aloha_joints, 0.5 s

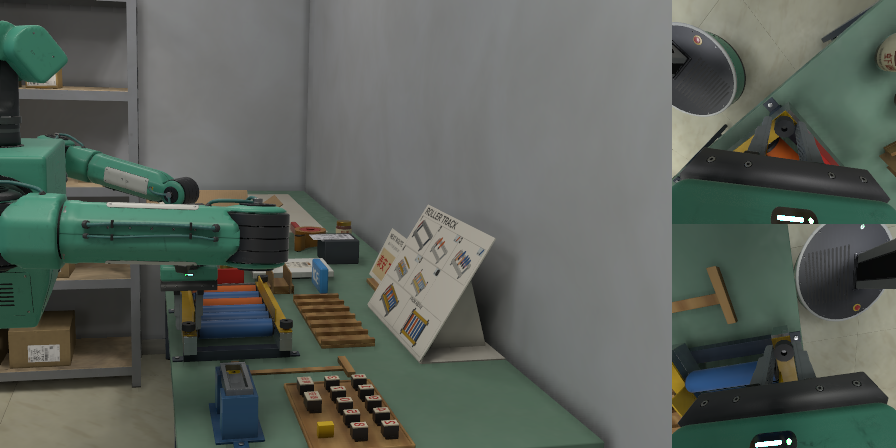R joints 89 6 -97 113 -94 83 -163, 383 85 84, -1 0 -100, -100 0 1, 27. L joints 54 93 -65 128 -95 80 165, 383 457 84, 1 0 -100, 77 64 0, 35. Torso joints 607. Base. Camera 310 -1538 600, 22 96 -19, 98 -22 3
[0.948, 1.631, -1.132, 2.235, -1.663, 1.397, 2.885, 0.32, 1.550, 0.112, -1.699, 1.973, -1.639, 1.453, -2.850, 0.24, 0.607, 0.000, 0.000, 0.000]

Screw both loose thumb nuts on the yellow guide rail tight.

[0.935, 1.634, -1.121, 2.232, -1.659, 1.393, 2.575, 0.00, 1.544, 0.113, -1.693, 1.978, -1.652, 1.460, -2.539, 0.00, 0.607, 0.000, 0.000, 0.000]
